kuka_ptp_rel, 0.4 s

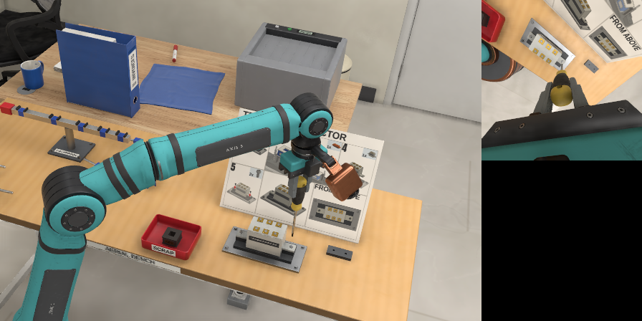R joints 45 11 71 0 97 77, 560 -498 249, 0 0 -100, 85 -53 0, 31. Camera -531 -771 1230, 72 29 -63, 41 -91 6

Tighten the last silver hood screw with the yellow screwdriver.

PTP_REL {A1 -0.85, A2 -0.20, A3 -3.34, A4 -0.27, A5 3.56, A6 -40.63}
GRIP(21.6)
